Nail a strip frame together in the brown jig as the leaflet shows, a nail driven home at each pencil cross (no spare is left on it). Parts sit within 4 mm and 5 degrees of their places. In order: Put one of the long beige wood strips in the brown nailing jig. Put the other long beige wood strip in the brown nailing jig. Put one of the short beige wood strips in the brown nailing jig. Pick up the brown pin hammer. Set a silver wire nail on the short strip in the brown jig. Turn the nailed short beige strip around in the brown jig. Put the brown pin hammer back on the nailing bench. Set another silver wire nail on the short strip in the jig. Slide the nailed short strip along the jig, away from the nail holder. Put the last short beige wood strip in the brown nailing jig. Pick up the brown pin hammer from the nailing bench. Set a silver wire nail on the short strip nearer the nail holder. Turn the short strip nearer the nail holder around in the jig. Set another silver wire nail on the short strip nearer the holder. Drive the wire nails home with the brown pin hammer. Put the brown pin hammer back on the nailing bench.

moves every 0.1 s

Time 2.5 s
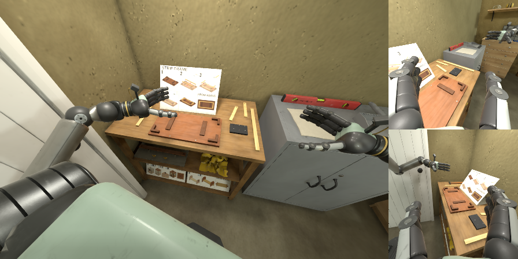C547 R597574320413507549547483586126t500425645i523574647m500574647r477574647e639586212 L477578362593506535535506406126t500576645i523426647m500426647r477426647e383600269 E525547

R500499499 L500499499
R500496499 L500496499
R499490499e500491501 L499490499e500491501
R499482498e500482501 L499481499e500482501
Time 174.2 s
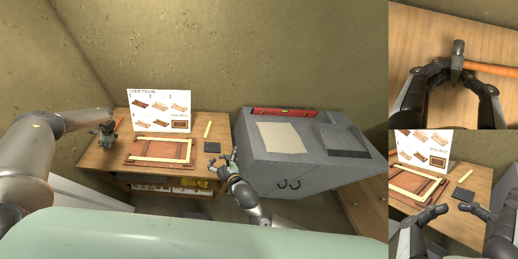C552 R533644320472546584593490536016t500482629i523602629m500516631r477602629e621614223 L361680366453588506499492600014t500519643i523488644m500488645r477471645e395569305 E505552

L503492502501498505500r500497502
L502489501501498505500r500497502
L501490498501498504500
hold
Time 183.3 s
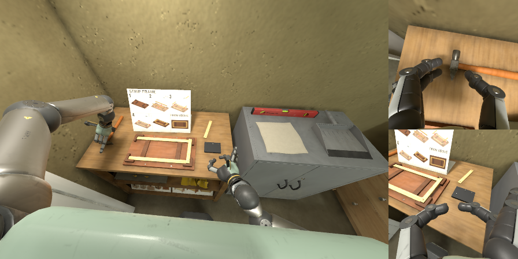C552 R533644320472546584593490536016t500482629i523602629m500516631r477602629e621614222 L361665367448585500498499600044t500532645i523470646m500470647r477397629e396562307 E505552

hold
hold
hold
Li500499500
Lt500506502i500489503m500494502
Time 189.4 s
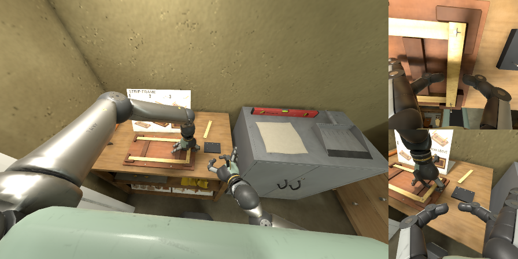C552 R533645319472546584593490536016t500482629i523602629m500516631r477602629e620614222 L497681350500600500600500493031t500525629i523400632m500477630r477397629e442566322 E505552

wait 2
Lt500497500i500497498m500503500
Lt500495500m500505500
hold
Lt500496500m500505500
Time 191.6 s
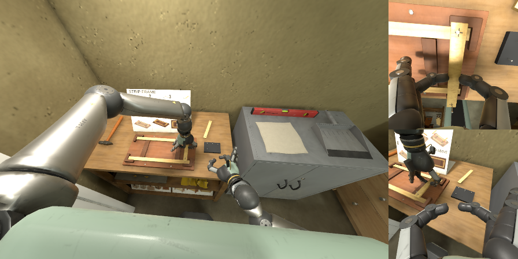C552 R532645319472546584593490536016t500482629i523602629m500516631r477602629e620614222 L491672351500600501600500493017t500519628i523415642m500485630r477413641e436561323 E505552

L454484504
L448489503
L447494502
L446496502e463491489
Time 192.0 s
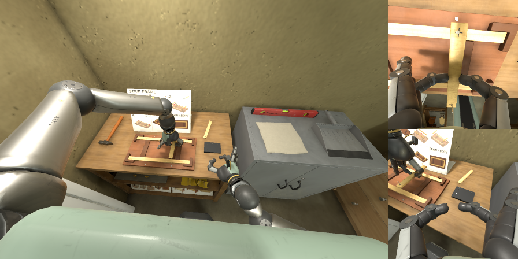C552 R533645319472546584593490536016t500482629i523602629m500516631r477602629e621614222 L469668352500600500600500493017t500519628i523415642m500485630r477414642e419556319 E505552

L445498502499500500500e465490487
L447499502
L447501502
L447503502
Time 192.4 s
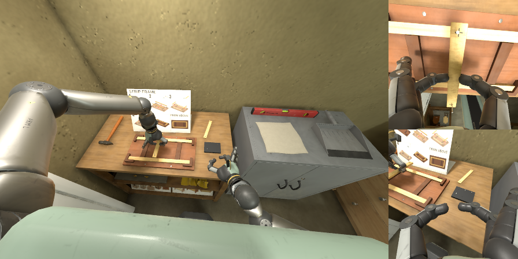C552 R533644319472546584593490536016t500482629i523602629m500516631r477602629e621614222 L446668354500600500600500492017t500519628i523415642m500485630r477414642e404552313 E505552

L447504502
L447506501
L448507502500500499500
L449508502
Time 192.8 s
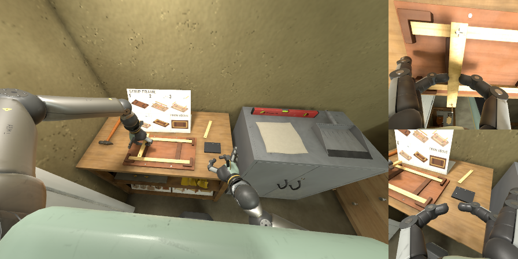C552 R533644320472546584593490536016t500482629i523602629m500516631r477602629e621614222 L423671355501600499600499492017t500519628i523415642m500485630r477414642e393553306 E505552

L451510503501499499500
L459512504
L472513504
L486509502
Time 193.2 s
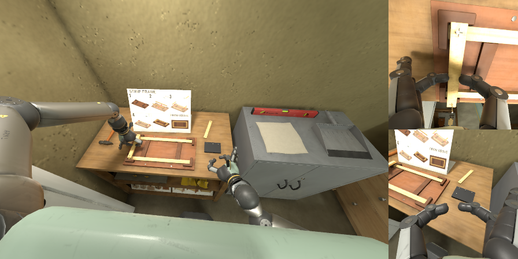C552 R533644320472546584593490536016t500482629i523602629m500516631r477602629e621614222 L408677357502600500600498493017t500519628i523415642m500485630r477414642e390555302 E505552

L495504501
hold
Lm500514492
L501498499
hold
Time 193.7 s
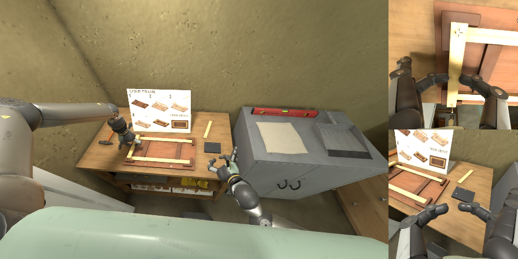C552 R533644320472546584593490536016t500482629i523602629m500516631r477602629e621614222 L407677357502600500600498493017t500519628i523415642m500485630r477414642e389556302 E505552

hold
L502498499
hold
hold
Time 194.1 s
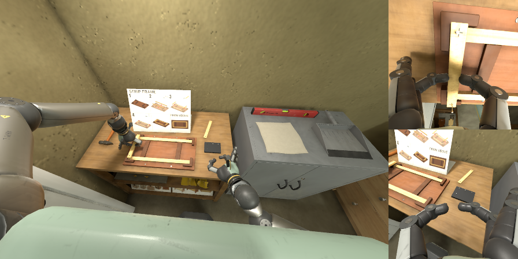C552 R533644320472546584593490536016t500482629i523602629m500516631r477602629e621614222 L408677357502600500600498493017t500519628i523415642m500485630r477414642e389556302 E505552

L501499499
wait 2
L501502498500501500500
L501504497
L500507497500501500500
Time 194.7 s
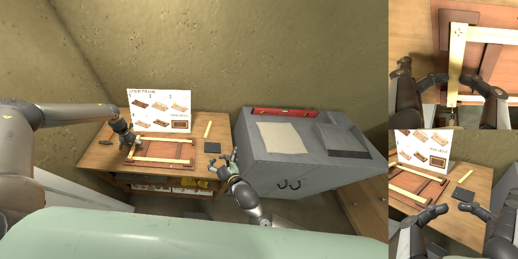C552 R533644320472546584593490536016t500482629i523602629m500516631r477602629e621614222 L408679357502600500600498492017t500519628i523415642m500485630r477414642e390557302 E505552

L500507498
L501504499
hold
hold
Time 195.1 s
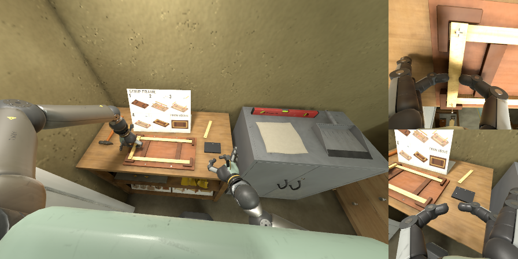C552 R533644320472546584593490536016t500482629i523602629m500516631r477602629e621614222 L408681357502600500600498492017t500519628i523415642m500485630r477414642e390558303 E505552

Lt500494498m500511494
Lt500498499m500504498
Lt500501500m500500501
Lm500499500
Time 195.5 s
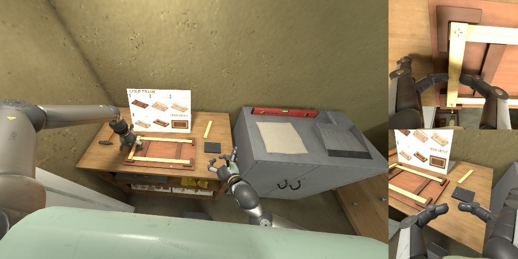C552 R533644320472546584593490536016t500482629i523602629m500516631r477602629e621614222 L408681357502600500600498492019t500520628i523415642m500484631r477414642e390558303 E505552

Lt500501500
Lm500499499
Lt500503500m500497500
Lt500508501i500494496m500492500r500495496
Lt500512501i500490494m500489500r500491494
Lt500510501i500487491m500490500r500491493
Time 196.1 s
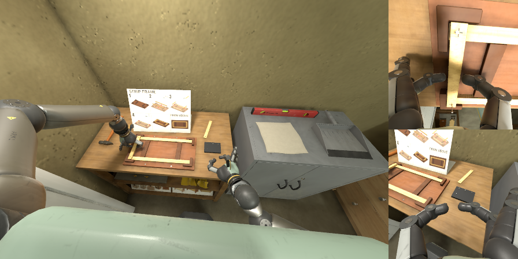C552 R533644320472546584593490536016t500482629i523602629m500516631r477602629e621614222 L408681357502600500600498492032t500526629i523411640m500477630r477410639e390558303 E505552

Lt500505501i500489491r500490492
Li500492493r500495496
Lt500499500i500496497
Li500496497
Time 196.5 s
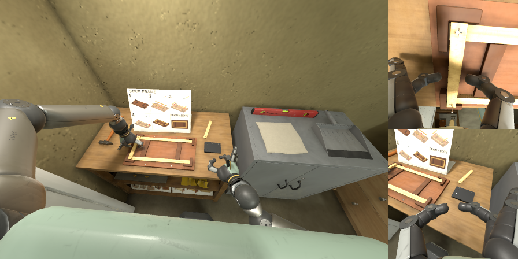C552 R533644320472546584593490536016t500482629i523602629m500516631r477602629e621614222 L408681357502600500600498492043t500531629i523402634m500471630r477403634e390558303 E505552

Li500496496r500496496
Li500497497r500496496
Li500497497
L500498499i500497498
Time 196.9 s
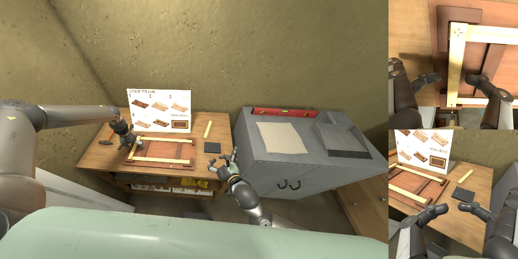C552 R533644320472546584593490536016t500482629i523602629m500516631r477602629e621614222 L408681357502600500600498492042t500530629i523401633m500471630r477402633e390558303 E505552

L500489499
L502480499i500496496
L510476497i500498498
L521477493500499500500
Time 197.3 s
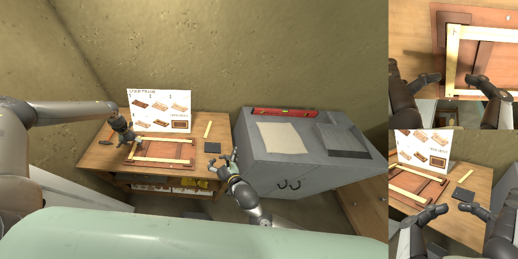C552 R533644320472546584593490536016t500482629i523602629m500516631r477602629e621614222 L410673356502600500600498492042t500530629i523398629m500471630r477402633e388554301 E505552

L534481490e503488504
L544485488500498501500
L548487487
L549487487499499500500
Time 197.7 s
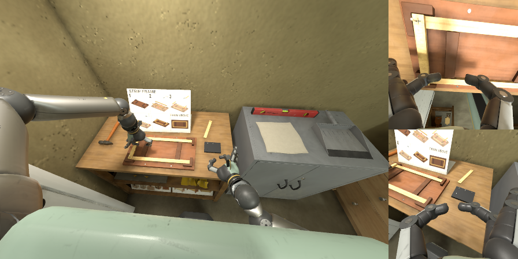C552 R533644320472546584593490536016t500482629i523602629m500516631r477602629e621614222 L429666351501600501600499494042t500530629i523398629m500471630r477402633e390550303 E505552

L548488486499499500500
L548488486500498501500
L546488487
L542489488500499500500
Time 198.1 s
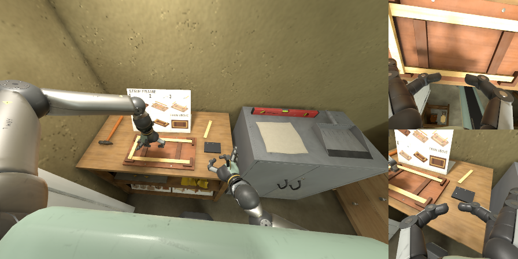C552 R533644320472546584593490536016t500482629i523602629m500516631r477602629e621614222 L449662346500600501600500496042t500530629i523398629m500471630r477402633e397549309 E505552

L533491490500499500500
L523493493
L512496496
hold
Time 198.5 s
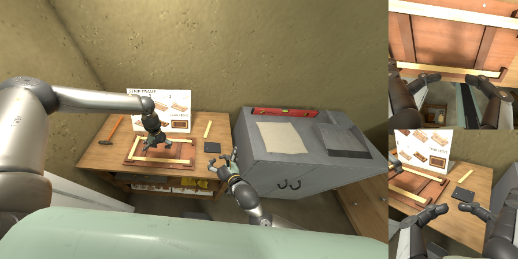C552 R533644320472546584593490536016t500482629i523602629m500516631r477602629e620614222 L457659344500600501600500497042t500530629i523398629m500471630r477402633e402549312 E505552

hold
hold
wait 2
L499500499
Le502497501
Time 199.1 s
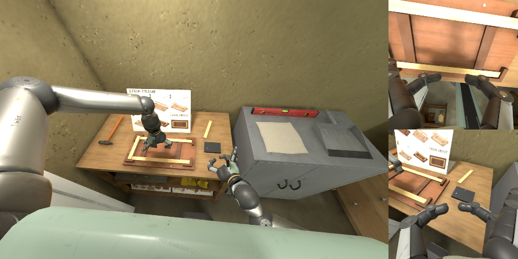C552 R533644320472546584593490536016t500482629i523602629m500516631r477602629e621614222 L457660344500600500600500497042t500530629i523398629m500471630r477402633e402549312 E505552

hold
hold
hold
B502498496
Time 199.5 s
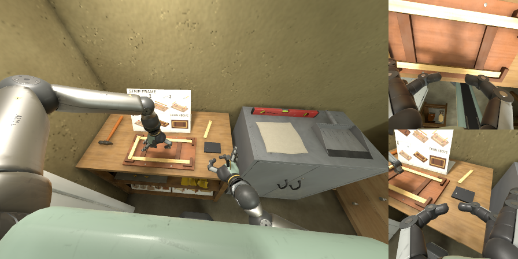C552 R533644320472546584593490536016t500482629i523602629m500516631r477602629e621614222 L457660344500600500600500497042t500530629i523398629m500471630r477402633e403548312 E505552

B509494482
B517488464
B525482449
B529478441
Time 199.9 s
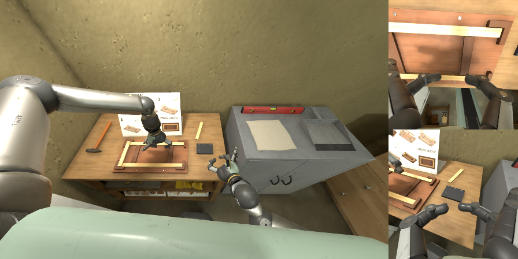C552 R534644320473546584593489536016t500482629i523602629m500516631r477602629e622614224 L458660345501600501600499497042t500530629i523398629m500471630r477402633e405548314 E505552

B531477439
B528479443
B522484453
B513490470
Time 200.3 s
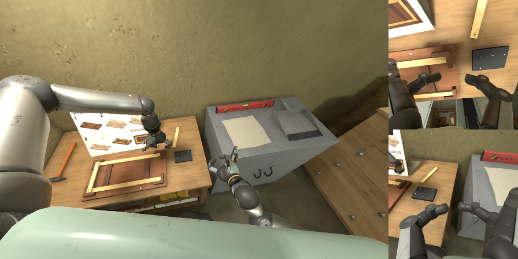C552 R532644319472547584593490536016t500482629i523602629m500516631r477602629e619614220 L456660343500600500600500497042t500530629i523398629m500471630r477402633e401548310 E505552

B505496488
hold
hold
hold
